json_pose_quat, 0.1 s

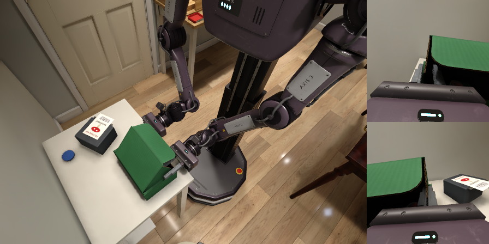R 413 -181 102, 99 -17 -4, -17 -99 -4, 2. L 428 6 103, 99 -10 -4, -10 -99 3, 25. Base. Camera 581 218 801, -43 -37 -83, -68 73 3
{"right": {"position": [0.413, -0.181, 0.102], "rotation": [0.046, 0.716, -0.073, 0.693], "gripper": 0.002}, "left": {"position": [0.428, 0.006, 0.103], "rotation": [0.046, 0.720, -0.023, 0.692], "gripper": 0.025}, "base": [0.000, 0.000, 0.000]}

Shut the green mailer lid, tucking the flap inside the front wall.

{"right": {"gripper": 0.000}, "left": {"position": [0.393, 0.009, 0.103], "rotation": [0.046, 0.719, -0.023, 0.693]}}
